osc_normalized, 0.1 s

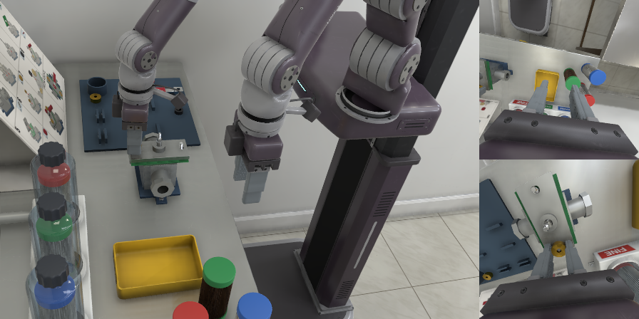R 504 69 959, 1 0 -100, 16 99 0, 26. L 357 367 1111, -1 0 -100, -2 100 0, 43. Base. Camera 607 945 1698, -28 -71 -65, -96 25 14

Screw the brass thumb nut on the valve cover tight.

[0.002, 0.004, -0.001, 0.004, -0.001, -0.346, 0.99, 0.000, 0.000, 0.000, 0.000, 0.000, 0.000, 0.09, 0.000, 0.000, 0.000]
